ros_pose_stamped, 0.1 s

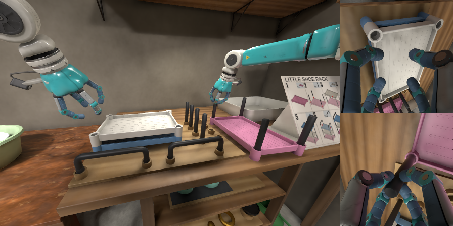R 628 -475 135, 40 -2 -92, -62 73 -28, 12, tips 0 -14 122, 15 0 123, 0 12 122, -11 0 122. L 553 72 180, 43 -26 -87, 76 62 18, 50, tips 0 32 123, 32 0 123, 0 -32 123, -32 0 123. Base. Head -21 20. Camera 164 -33 279, 88 -34 -34, -36 -93 0
right_pose: {position: {x: 0.6282, y: -0.4747, z: 0.1346}, orientation: {x: -0.357, y: 0.912, z: -0.084, w: 0.184}}
right_gripper: {position: 0.0124}
right_thumb: {thumb_x: 0.0000, thumb_y: -0.0136, thumb_z: 0.1224}
right_index: {index_x: 0.0146, index_y: 0.0000, index_z: 0.1227}
right_middle: {middle_x: 0.0000, middle_y: 0.0122, middle_z: 0.1222}
right_ring: {ring_x: -0.0115, ring_y: 0.0000, ring_z: 0.1221}
left_pose: {position: {x: 0.5531, y: 0.0716, z: 0.1800}, orientation: {x: 0.434, y: 0.863, z: -0.023, w: 0.258}}
left_gripper: {position: 0.0503}
left_thumb: {thumb_x: 0.0000, thumb_y: 0.0317, thumb_z: 0.1229}
left_index: {index_x: 0.0319, index_y: 0.0000, index_z: 0.1232}
left_middle: {middle_x: 0.0000, middle_y: -0.0320, middle_z: 0.1228}
left_ring: {ring_x: -0.0318, ring_y: 0.0000, ring_z: 0.1230}
base: {forward: 0.0000, left: 0.0000, turn_left: 0.000}
head: {pan: -0.367, tilt: 0.343}

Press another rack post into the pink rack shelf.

right_pose: {position: {x: 0.6252, y: -0.4711, z: 0.1350}, orientation: {x: -0.357, y: 0.912, z: -0.084, w: 0.185}}
right_gripper: {position: 0.0000}
right_thumb: {thumb_x: 0.0000, thumb_y: 0.0050, thumb_z: 0.1113}
right_index: {index_x: -0.0126, index_y: 0.0000, index_z: 0.1043}
right_middle: {middle_x: 0.0000, middle_y: -0.0150, middle_z: 0.1034}
right_ring: {ring_x: 0.0136, ring_y: 0.0000, ring_z: 0.1037}
left_pose: {position: {x: 0.5530, y: 0.0716, z: 0.1801}, orientation: {x: 0.434, y: 0.863, z: -0.023, w: 0.258}}
left_gripper: {position: 0.0505}
left_thumb: {thumb_x: 0.0000, thumb_y: 0.0322, thumb_z: 0.1229}
left_index: {index_x: 0.0315, index_y: 0.0000, index_z: 0.1224}
left_middle: {middle_x: 0.0000, middle_y: -0.0321, middle_z: 0.1227}
left_ring: {ring_x: -0.0324, ring_y: 0.0000, ring_z: 0.1231}
head: {pan: -0.365, tilt: 0.343}
